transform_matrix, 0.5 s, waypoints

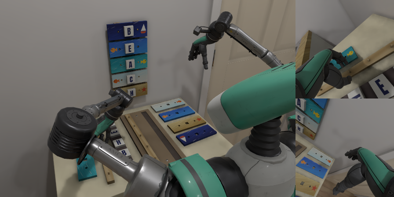R 571 -179 1234, 0 0 -100, 100 0 0, 96, tips 15 -12 123, 21 106 124, 4 106 125, -13 107 122, -28 104 102. L 505 313 991, -1 -1 -100, -6 -100 1, 34, tips 15 -22 124, 24 -71 125, 6 -71 125, -10 -40 66, -21 -39 60. Base. Camera -214 417 1617, 79 -35 -51, -41 -91 0
right matrix: -0.001 1.000 -0.002 0.571 1.000 0.001 0.000 -0.179 0.000 -0.002 -1.000 1.234; gripper: 0.096; thumb: 0.015 -0.012 0.123; index: 0.021 0.106 0.124; middle: 0.004 0.106 0.125; ring: -0.013 0.107 0.122; little: -0.028 0.104 0.102
left matrix: 0.998 -0.061 -0.006 0.505 -0.061 -0.998 -0.011 0.313 -0.005 0.011 -1.000 0.991; gripper: 0.034; thumb: 0.015 -0.022 0.124; index: 0.024 -0.071 0.125; middle: 0.006 -0.071 0.125; ring: -0.010 -0.040 0.066; little: -0.021 -0.039 0.060
base: 0.000 0.000 0.000

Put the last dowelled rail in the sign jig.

right matrix: 0.000 1.000 -0.002 0.571 1.000 0.000 0.000 -0.179 0.000 -0.002 -1.000 1.234
left matrix: 0.999 -0.053 -0.005 0.505 -0.053 -0.999 -0.007 0.312 -0.004 0.007 -1.000 0.967; gripper: 0.026; thumb: 0.015 -0.026 0.124; index: 0.024 -0.066 0.125; middle: 0.006 -0.066 0.125; ring: -0.010 -0.040 0.065
